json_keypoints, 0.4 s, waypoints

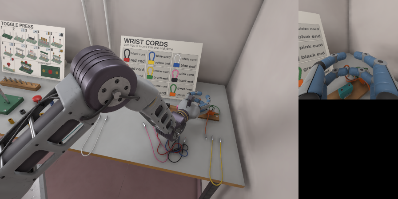R 1118 128 102, 95 31 -1, 31 -95 1, 17, tips 18 -11 141, 18 21 145, -18 9 131, -18 -9 130. Camera 601 -259 622, 38 63 -67, 87 -49 3
{"arm": {"points": [1004.2, 91.1, 103.6, 1112.6, 145.7, 102.3, 1124.0, 110.9, 102.6], "thumb": [18.4, -11.3, 141.1], "index": [18.4, 21.3, 144.6], "middle": [-18.4, 8.7, 130.6], "ring": [-18.4, -8.5, 130.5]}}

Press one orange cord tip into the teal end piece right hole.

{"arm": {"points": [1004.4, 91.0, 103.8, 1112.9, 145.5, 102.5, 1124.2, 110.9, 102.7], "index": [18.4, 20.5, 143.8], "middle": [-18.4, -18.3, 108.4], "ring": [-18.4, 18.8, 108.1]}}
